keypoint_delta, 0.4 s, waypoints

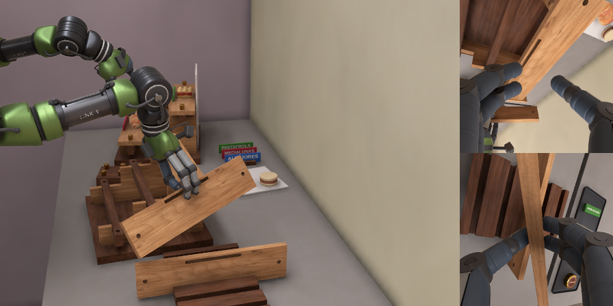R -94 545 1150, 47 83 -30, 51 -53 -67, 8, tips 0 -13 144, 12 13 146, -12 13 146. L -242 447 1461, 43 89 -12, 70 -25 67, 30, tips 0 24 145, 12 -23 147, -12 -23 147. Base. Camera 753, 0 37 93, 100 0 0

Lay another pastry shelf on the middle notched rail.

R420489549582442517574440542t500518492i500482492m500482492 L500500500503499503496501497t500500500i500500500m500500500 B500500500
